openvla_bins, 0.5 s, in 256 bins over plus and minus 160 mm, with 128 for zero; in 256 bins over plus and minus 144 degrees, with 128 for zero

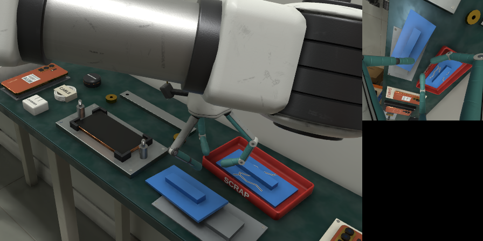R 57 101 843, 4 85 53, 76 -37 53, 44, tips 0 -28 167, 24 14 167, -25 14 168. Base. Camera 623, 6 -81 -58

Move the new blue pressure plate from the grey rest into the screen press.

105 140 126 127 128 128 64 128 128 128 128 128 128 128 128 128 128 128 128
